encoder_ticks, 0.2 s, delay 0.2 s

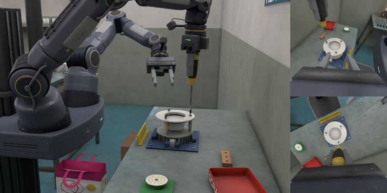R joints -18 48 26 64 -33 87 -117, 511 21 247, -4 2 -100, 31 95 0, 29. L joints 74 45 79 122 -17 35 -69, 404 130 183, 22 -79 -57, -96 -27 0, 52. Torso joints 505. Base. Camera 543 -1013 415, -17 95 -24, 98 18 0
1843,2597,2345,2778,1678,3035,722,29,2890,2556,2950,3435,1860,2451,1265,52,505,0,0,2048

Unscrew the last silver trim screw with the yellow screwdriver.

1783,2561,2218,2807,1764,2971,1321,0,2890,2556,2950,3435,1860,2451,1265,52,505,0,0,2048
